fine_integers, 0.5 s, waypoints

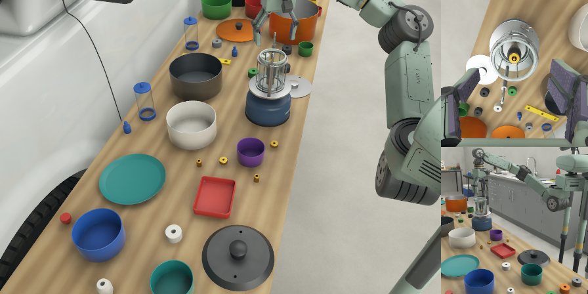R 745 -152 285, -1 0 -100, 51 86 0, 94. Base. Camera 108 636 847, 52 -47 -71, -67 -74 -1
74497,-15247,28462,-8356,-30233,14,9434,0,0,0

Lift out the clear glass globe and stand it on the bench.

74495,-15450,22982,-8309,-30297,-52,9434,-6,-13,3
